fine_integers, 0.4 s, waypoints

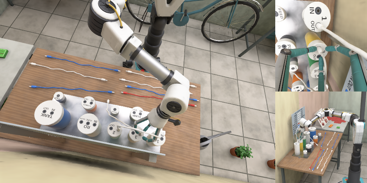R 744 -236 205, 24 -27 -93, 61 -71 36, 28, tips 0 -21 199, 18 10 199, -18 11 200. Base. Camera 808 -358 909, -36 17 -92, 13 98 13
74418,-23566,20455,26146,9740,1804,2842,0,-2068,19942,1758,1020,19913,-1790,1064,19964,0,0,0

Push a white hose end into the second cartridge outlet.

69035,-21216,23096,26194,10557,1883,3026,0,-2168,19943,1787,1047,19966,-1841,1052,19958,-8,-16,0
